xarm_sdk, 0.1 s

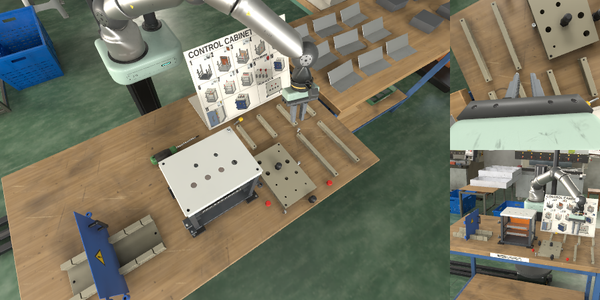R 659 408 97, 34 -4 -94, -27 -96 -5, 22. Base. Camera 935 -81 750, -40 26 -88, 52 86 2
arm.set_servo_cartesian([658.9, 407.8, 96.6, -176.7, -20.0, -17.0])
arm.set_gripper_position(173)
base.move(0.0, 0.0, 0.0)

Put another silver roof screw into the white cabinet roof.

arm.set_servo_cartesian([660.3, 428.9, 73.4, -179.2, -21.8, -5.6])
